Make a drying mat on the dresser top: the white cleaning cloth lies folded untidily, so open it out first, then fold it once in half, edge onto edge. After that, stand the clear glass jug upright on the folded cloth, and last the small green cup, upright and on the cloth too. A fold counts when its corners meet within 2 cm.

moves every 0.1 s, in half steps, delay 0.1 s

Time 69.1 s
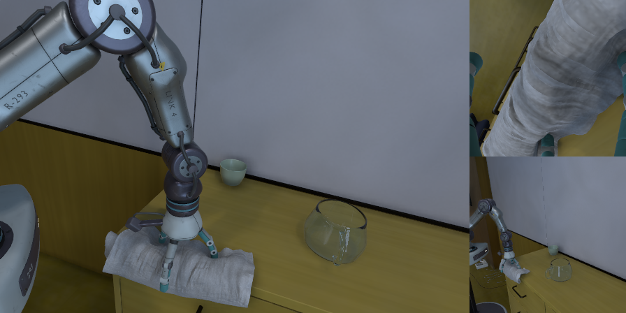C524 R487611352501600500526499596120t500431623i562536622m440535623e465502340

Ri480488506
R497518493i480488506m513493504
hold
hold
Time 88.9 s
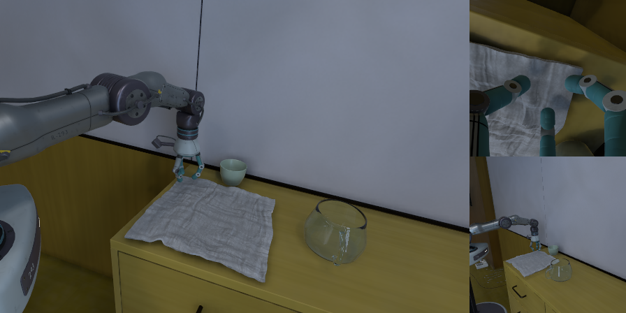C524 R477608430500600500546500589037t500475623i522513623m478513623e451541379

R498514498
hold
R498502498
hold
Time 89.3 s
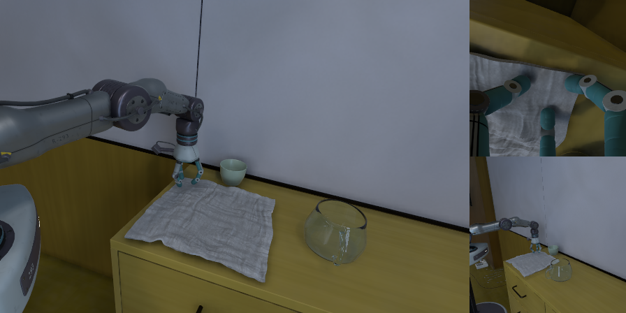C524 R477610430500600500546500589037t500475623i522513623m478513623e451541380

Rt500504500i496498500m504497500
R500504498
R500506498t500504500
R499506496t500504500i496498500m504497500
Rt500504500i496498500m504498500
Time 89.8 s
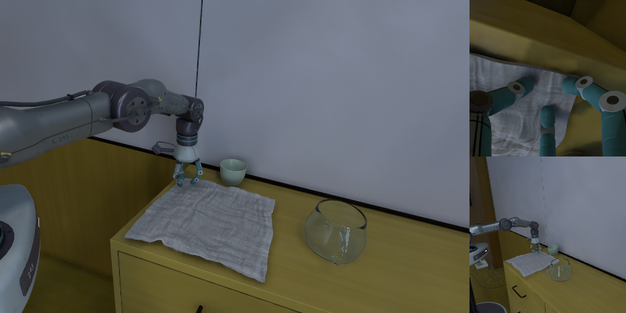C524 R477610430500600500546499589029t500479623i518511623m482511623e451542380

R500506498500500500500t500504500m504498500
Rt500504500i496498500m504498500
Rt500504500i496498500m504498500
Rt500504500
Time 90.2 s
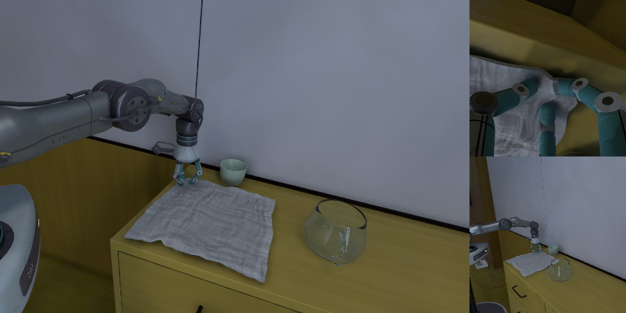C524 R477610430500600501546499589021t500483623i515509623m485509623e451542380

R498506498t500504500i496498500m504498500
Rt500504500
Rt500504500i497498500m503498500
Rt500499500i496498500m499501500
hold
